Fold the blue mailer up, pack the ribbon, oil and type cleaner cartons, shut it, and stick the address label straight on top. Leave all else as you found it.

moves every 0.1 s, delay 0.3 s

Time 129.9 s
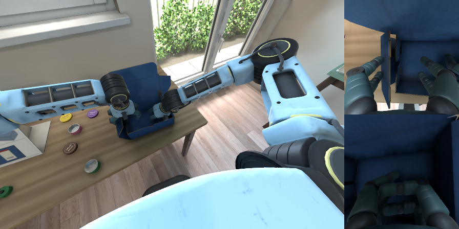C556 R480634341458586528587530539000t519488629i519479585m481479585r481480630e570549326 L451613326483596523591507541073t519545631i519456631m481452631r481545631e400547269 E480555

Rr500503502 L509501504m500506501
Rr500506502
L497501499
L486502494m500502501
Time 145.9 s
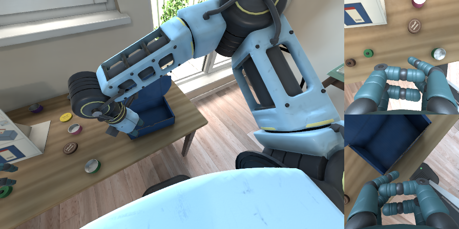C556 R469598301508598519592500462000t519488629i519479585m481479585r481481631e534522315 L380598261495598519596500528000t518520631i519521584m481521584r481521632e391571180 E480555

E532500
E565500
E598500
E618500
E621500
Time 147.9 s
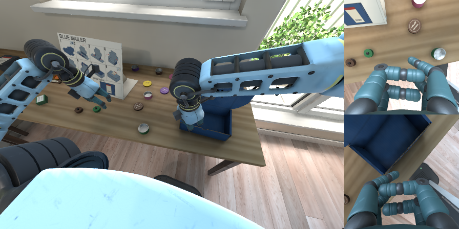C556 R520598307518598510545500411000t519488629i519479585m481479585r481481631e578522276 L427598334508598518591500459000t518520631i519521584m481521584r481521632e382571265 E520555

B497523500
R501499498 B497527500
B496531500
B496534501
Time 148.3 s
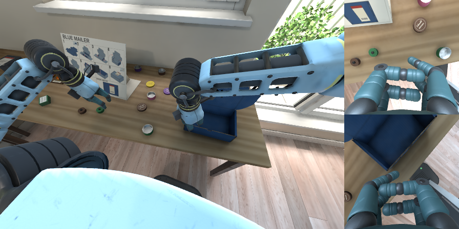C556 R520598307519598510545500411000t519488629i519479585m481479585r481481631e577522276 L427598334508598517591500459000t518520631i519521584m481521584r481521632e381571265 E520555

B496537501
B495541500
B495544500
B494547500
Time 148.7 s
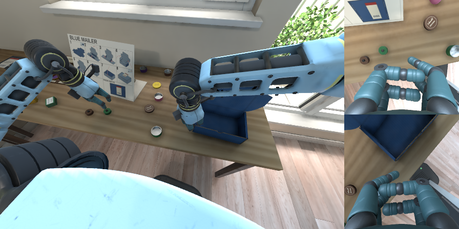C556 R520598307519598510545500411000t519488629i519479585m481479585r481481631e579522276 L427598334508598518591500459000t518520631i519521584m481521584r481521632e382571265 E520555

B494549500
B494552500
B494555500
B493558500
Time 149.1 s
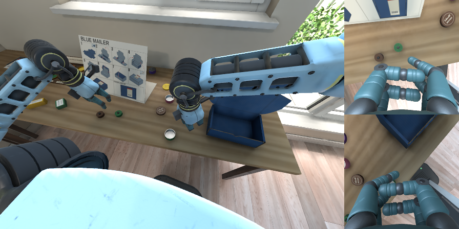C556 R520598307518598510545500411000t519488629i519479585m481479585r481481631e576522276 L426598334508598518591500459000t518520631i519521584m481521584r481521632e380571265 E520555

B492560500
B492561501
B492563501
B492565500
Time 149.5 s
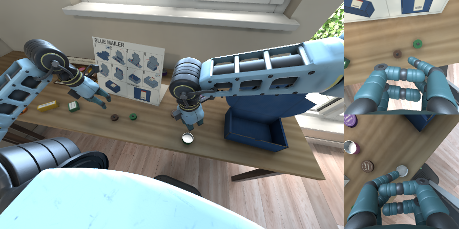C556 R520598307518598510545500411000t519488629i519479585m481479585r481481631e575522276 L426598334508598517591500459000t518520631i519521584m481521584r481521632e379571265 E520555

B492567500
B492568500
B492569500
B492569500
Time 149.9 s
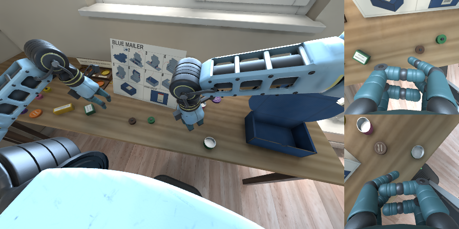C556 R520598307518598510545500411000t519488629i519479585m481479585r481481631e575522276 L427598334508598518591500459000t518520631i519521584m481521584r481521632e379571266 E520555

B492570501
B491570501
B491571500
B491571500
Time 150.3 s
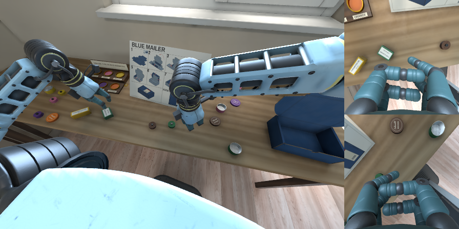C556 R520598307519598510545500411000t519488629i519479585m481479585r481481631e576522276 L427598334508598518591500459000t518520631i519521584m481521584r481521632e379571266 E520555

B492571500
B492570500
B492569500
B491569500
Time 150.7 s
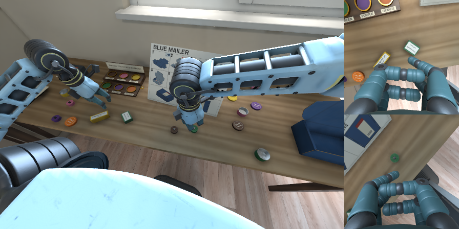C556 R520598307519598510545500411000t519488629i519479585m481479585r481481631e575522276 L427598334508598518591500459000t518520631i519521584m481521584r481521632e379571266 E520555

B492568501
B492566501
B492564500
B492563500
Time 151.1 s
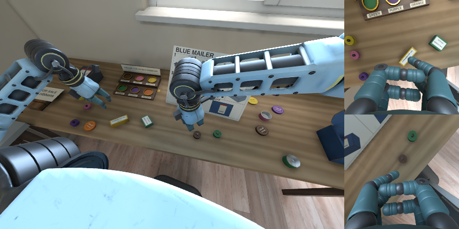C556 R520598307519598510545500411000t519488629i519479585m481479585r481481631e579522276 L427598334508598518591500459000t518520631i519521584m481521584r481521632e382571265 E520555

B493562500
B493560500
B493557500
B493555500
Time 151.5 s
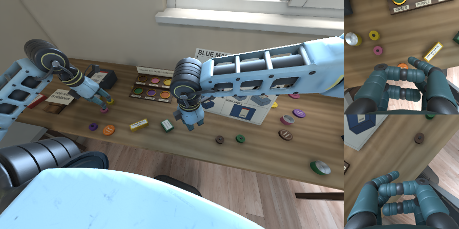C556 R520598307519598510545500411000t519488629i519479585m481479585r481481631e579522276 L427598334508598518591500459000t518520631i519521584m481521584r481521632e382571265 E520555

B494552500
B494549500
B494546501
B495544501
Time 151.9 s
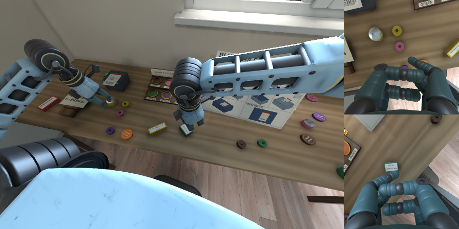C556 R520598307519598510545500411000t519488629i519479585m481479585r481481631e577522276 L427598334508598518591500459000t518520631i519521584m481521584r481521632e380571266 E520555

B495541500
B496537500
B496534500
B496530500
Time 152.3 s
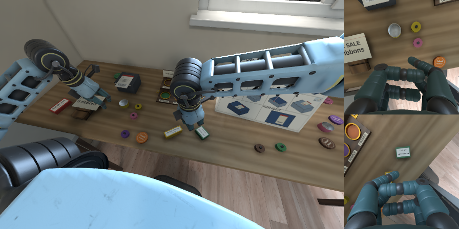C556 R521598307519598510545500411000t519488629i519479585m481479585r481481631e577522276 L427598334508598518591500459000t518520631i519521584m481521584r481521632e381571266 E520555

B496527500
B497523500
B498520500
B498516500
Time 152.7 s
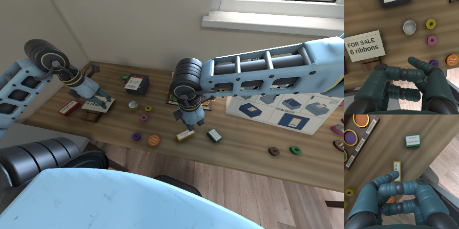C556 R521598307519598510545500411000t519488629i519479585m481479585r481481631e578522275 L427598334508598517591500459000t518520631i519521584m481521584r481521632e381571265 E520555

B499512500
B499508500
hold
hold
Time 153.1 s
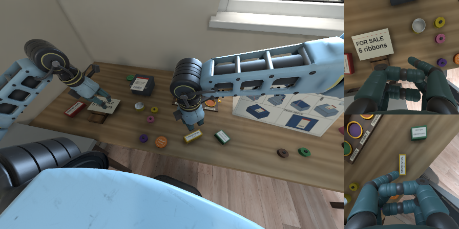C556 R521598307519598510545500411000t519488629i519479585m481479585r481481631e579522275 L427598334508598517591500459000t518520631i519521584m481521584r481521632e382571265 E520555

hold
hold
hold
R500500499t499496501i500501504m500501504r500502500 L497500500i500499505m500499505r500499499
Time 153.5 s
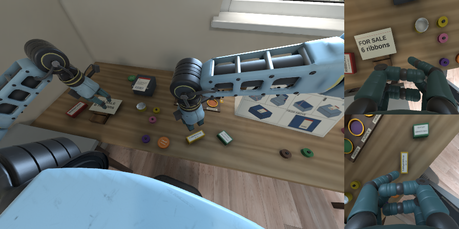C556 R520598307518598510545500411000t519488629i519479585m481479585r481481631e579522275 L427598334508598518591500459000t518520631i519521584m481521584r481521632e382571265 E520555

R502504499t499482502i500537543m500537543r500490500 L482503503t500512500i500462543m500462543r500511499
R504509499t499473502i500559546m500559546r500479500 L465505507t500524500i500443546m500443546r500523499
R505512499r500480500 L452507510t500528500i500433536m500433536r500528499
R505513498i500538512m500538512 L446506511i500454513m500455513
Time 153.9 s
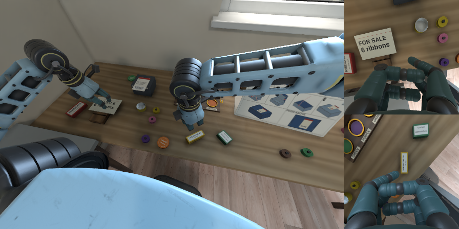C556 R520598307519598510545500411000t519486630i519479587m481479587r481481631e579522275 L426598334508598518591500459000t518520631i519521587m481521587r481521632e383571264 E520555

R506513498i500519502m500519502 L445504511i500472502m500472502
R506513498 L445503511
R506513499 L445502511m500493500
R506513499 L445503511i500497500e499496503
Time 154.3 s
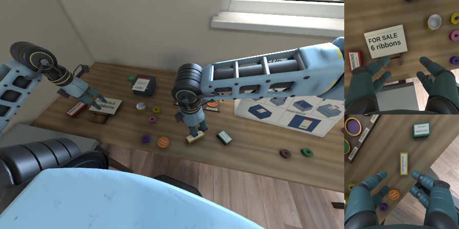C556 R522602307519598510545500411057t518461631i519534631m481533630r481462631e580524276 L410601338509598517591499459073t518548631i519459631m481459631r481547631e382572260 E520555

R506513499 L445504512e499496507
R506513499 L446507512e499495509
R505513499 L448512511e499494510
R506513499 L451519510e500496510
